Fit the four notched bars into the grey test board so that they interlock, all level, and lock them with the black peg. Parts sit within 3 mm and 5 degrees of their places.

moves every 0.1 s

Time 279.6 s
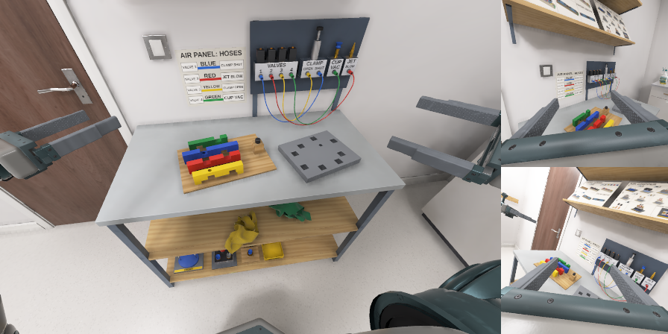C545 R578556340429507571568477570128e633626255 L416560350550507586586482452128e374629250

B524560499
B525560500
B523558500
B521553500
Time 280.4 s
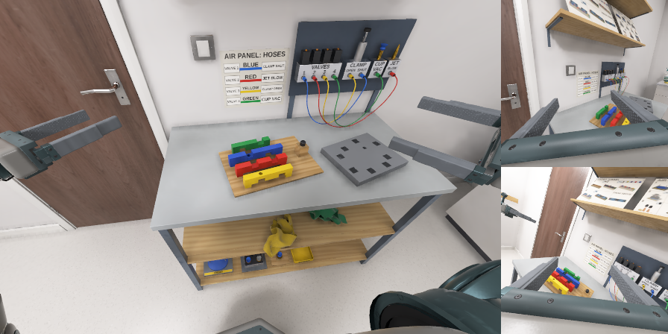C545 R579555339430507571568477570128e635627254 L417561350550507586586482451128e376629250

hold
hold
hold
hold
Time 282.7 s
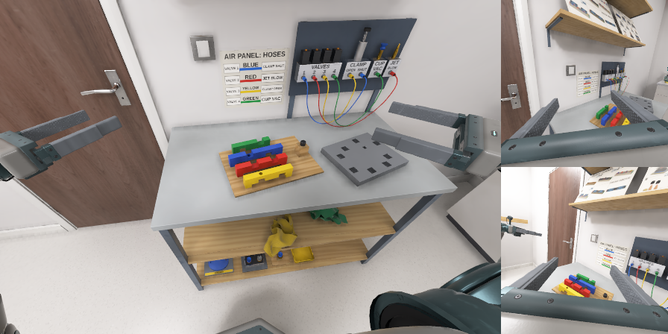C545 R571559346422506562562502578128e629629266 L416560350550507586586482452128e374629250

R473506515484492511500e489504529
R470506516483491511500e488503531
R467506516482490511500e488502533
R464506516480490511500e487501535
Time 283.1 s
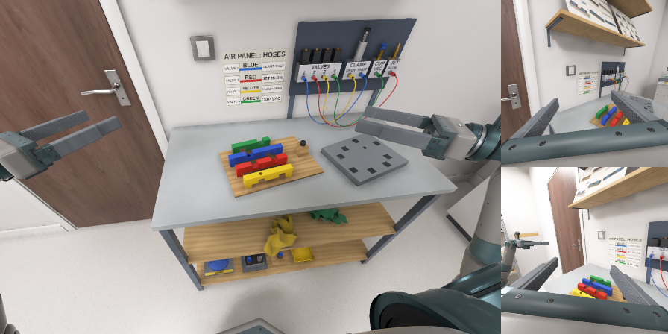C545 R561561352415506552552527581128e625630275 L416560350550507586586482452128e374629250

R461507515479490510500e486499537
R458507515478489509500e484498538
R455507514477489507500e484496539
R452507513475489506500e483493541
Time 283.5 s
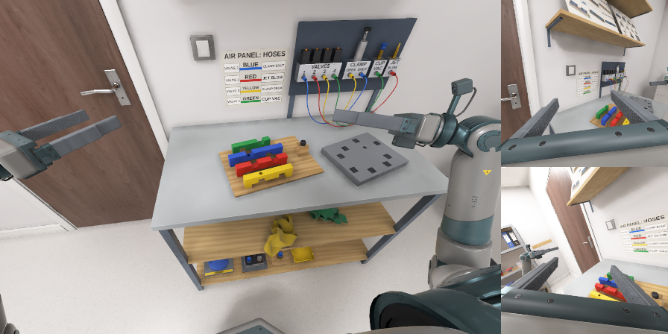C545 R547563357408508539537552577128e620630288 L416560349550507586586482452128e374629250

R449507511474489504500e483491542
R448508509474489503500e482489542
R446508507473489501500e481487543
R445509505473490498500e481485543
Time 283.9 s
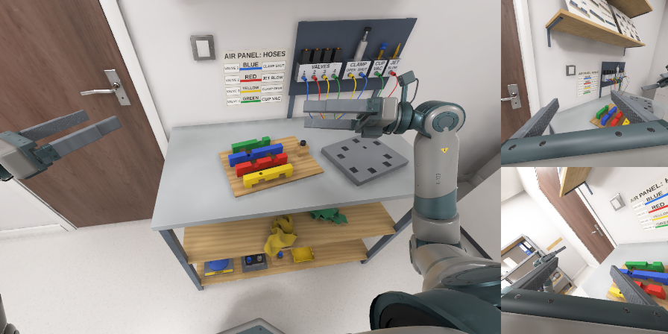C545 R530566361404513523525574562128e615627301 L416560349550507586586482452128e374629250

R444511504472490496500e480482543
R444512502472491494500
R445514500472492492500
R447516498473494489500
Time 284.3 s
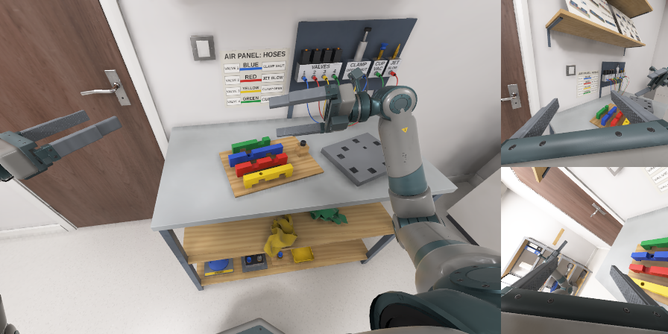C545 R512571362403524506524589538128e608621315 L416560349550507586586482452128e375629250

R449518497473496487500e482473539
R452519496474497485500e483470538
R456522495474499483500e484468536
R460524495476501481500e483467535
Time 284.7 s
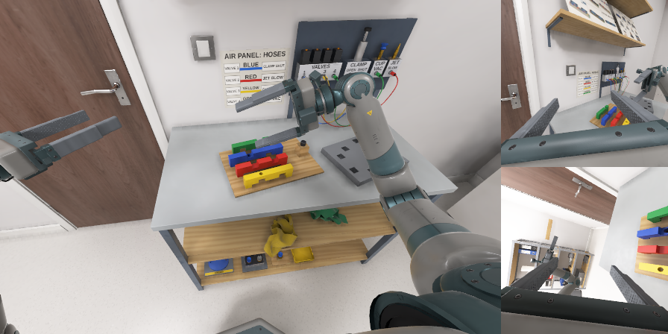C545 R497576362407537494535592515128e602611328 L416560349550507586586482452128e375629250

R464526496477503480500e483466533
R469528497479505479500e484464531
R474529499480507478500e485463528
R480530500481509476500e486462526
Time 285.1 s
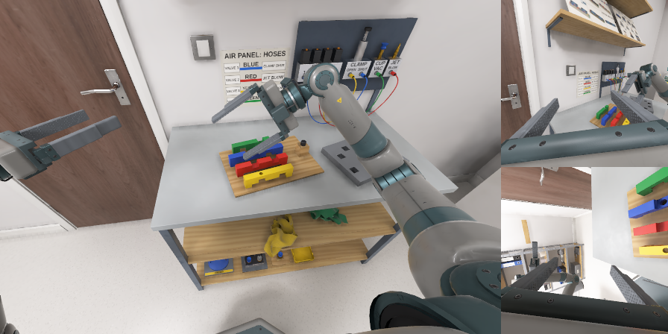C545 R484586361419556483558580487128e597600338 L416560349550507586586482452128e375629250

R486531502483511476500e486461524
R491531504485512476500e487462522
R496531507487514476500e489462520
R501529510489515476500e490461518
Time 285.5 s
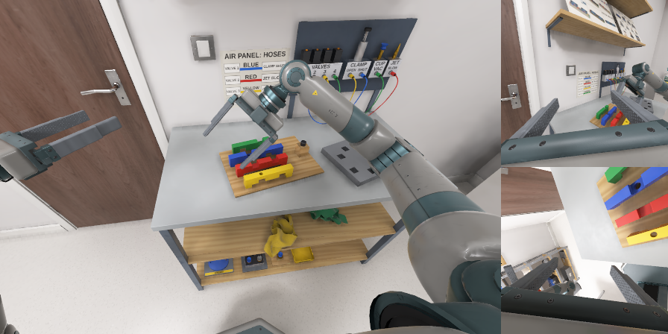C545 R480597362434573480574557465128e593587345 L416560349550507586586482452128e375629250

R507528512491517476500e490461516
R511526514492518477500e491462514
R515525516494519478500e492463512
R519522518495519479500e493465510
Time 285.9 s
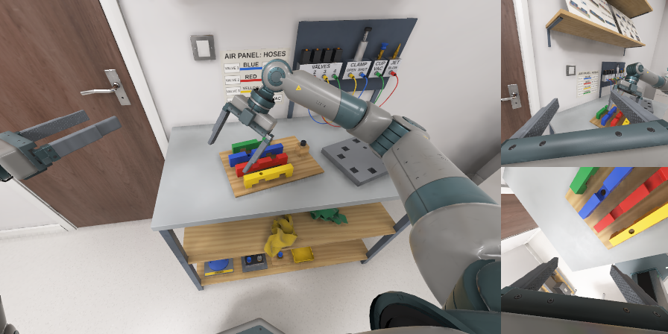C545 R483606366452586483577532445128e591575350 L416560349550507586586482452128e375629250

R522520520497519480500e492466509
R524517520498519481500e494468507
R526515520499519482500e495467506
R527512520500519483500e495469505
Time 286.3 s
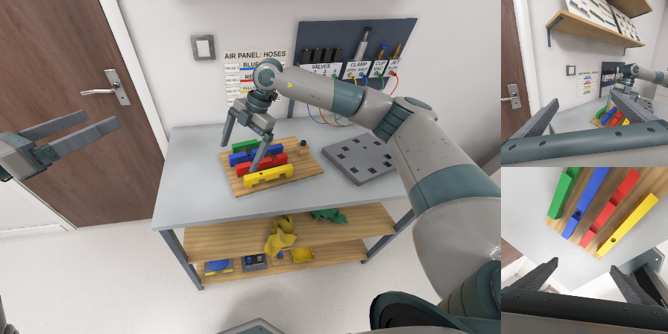C545 R490613373469594488568513428128e589564352 L416560349550507586586482452128e375629250

R528510520501518484500e495472504
R527507520502517485500e495476503
R527505519502516487500e495476503
R526503517502515488500e498478501
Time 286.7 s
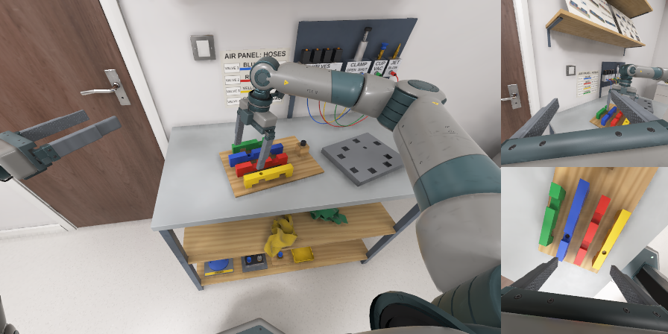C545 R497616379483598493556504417128e588555353 L416560349550507586586482452128e375629250

R525502515502514490500e497480501
R523501514503512491500e497485501
R520500512503510492500e499487500
R517500510502509494500e496488501
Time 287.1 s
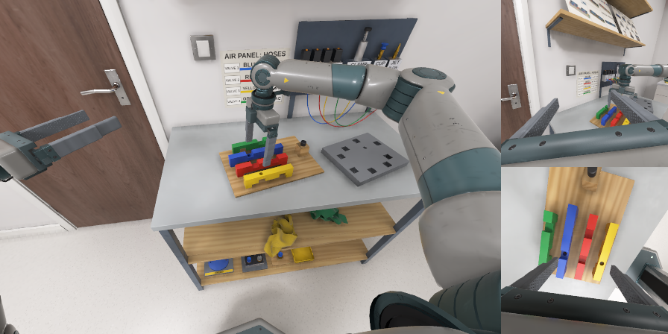C545 R505617384493600497542500409128e589549353 L416560349550507586586482452128e375629249

R514499508502507495500
R511499506501506496500
R508498504501504497500
hold
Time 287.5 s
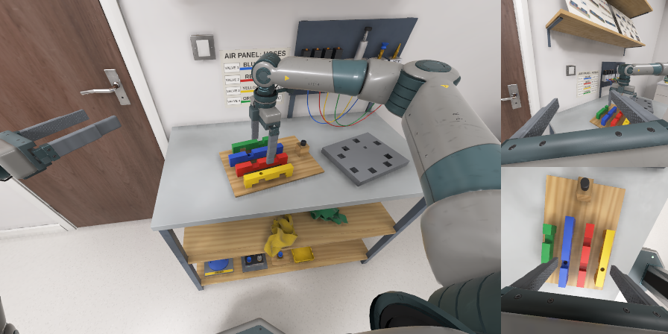C545 R510617388499600500534500406128e588546353 L416560349550507586586482452128e375629250

hold
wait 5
R500498498
hold
hold
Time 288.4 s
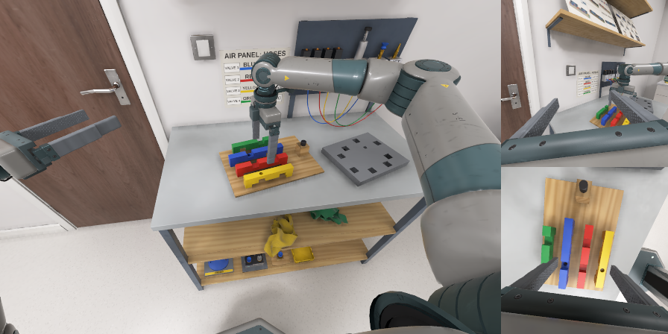C545 R511617388500600500533500406128e588546353 L416560349550507586586482452128e374629250

hold
R501500499500500500460
R501505499500500500460
R502510499500500500460
R502515499500500500460
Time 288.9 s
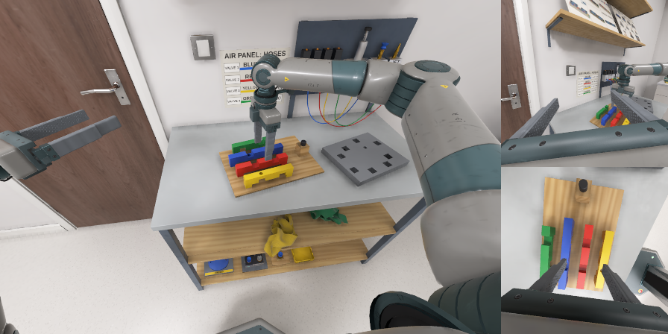C545 R511618388500600500533500406088e588547353 L416560349550507586586482452128e375629250

R502518500501500500460
R501519500501500500460
R500519499501500500489
R500519499
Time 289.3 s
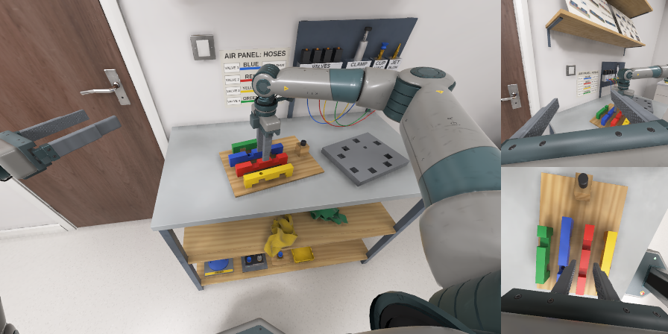C545 R511624388500600500533500406042e589550353 L416560349550507586586482452128e374629250

R500519499
R500519499500500501500
R501519499e497509501
R501519499e497507501
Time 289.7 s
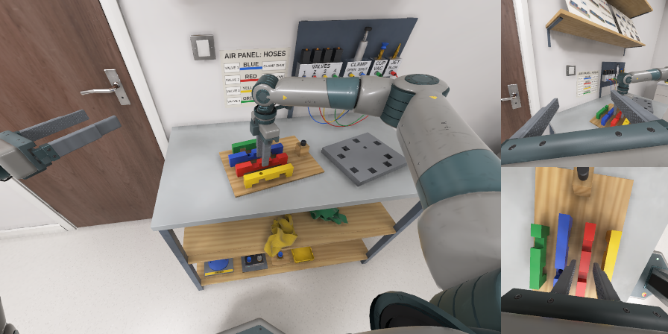C545 R511631388500600500533500406042e589553353 L416560349550507586586482452128e375629250

R501516499e497506501
R500511499e496507501
hold
hold
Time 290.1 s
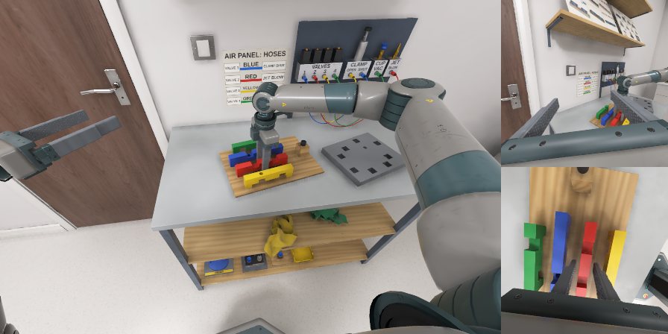C545 R511636388500600500533500406042e588556353 L416561349550507586586482452128e375629249

hold
hold
R500499499500500500460
R501499499500500500460
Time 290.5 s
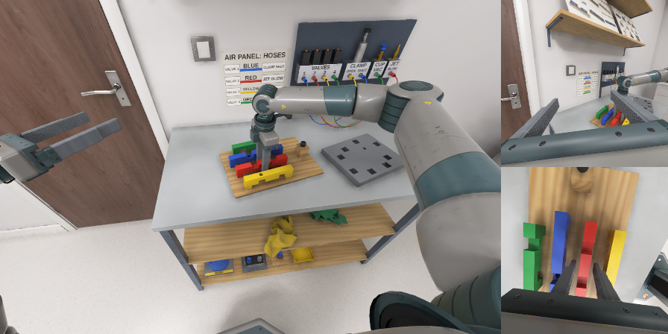C545 R511637388500600500533500406034e588556353 L416561349550507586586482452128e375630249

R501499499500500500466
hold
R500496499
R500486499
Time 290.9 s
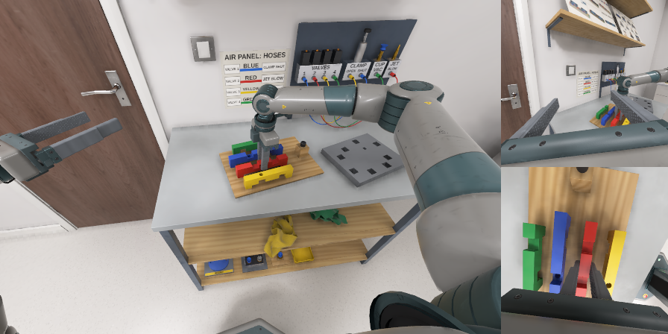C545 R511637388500600500533500406023e588556353 L416561349550507586586482452128e375630249

R500473499
R500462499
R501459499
R500468499
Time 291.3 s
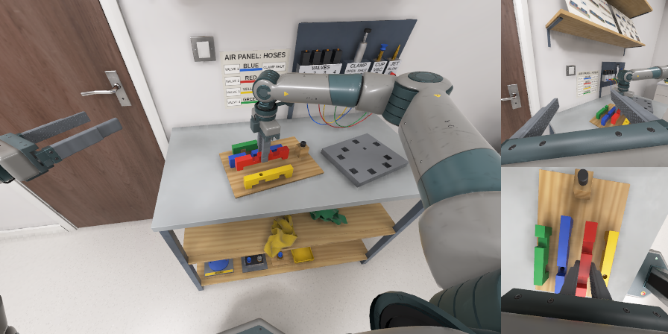C545 R511625388500600500533500406023e589552353 L416561349550507586586482452128e375630249

hold
R500493499
hold
hold
hold
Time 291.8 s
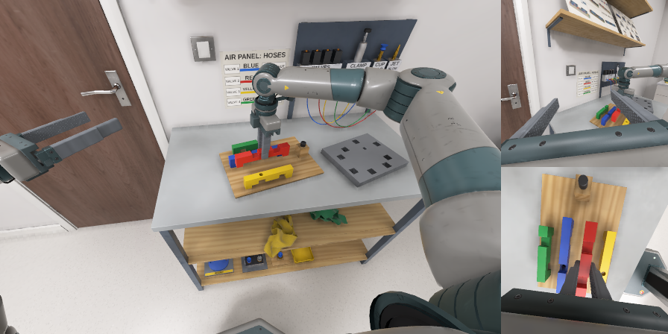C545 R511623388500600500533500406023e589550353 L416561349550507586586482452128e375630249

R510489499
R521482500
R540480501500499500500
R555487501
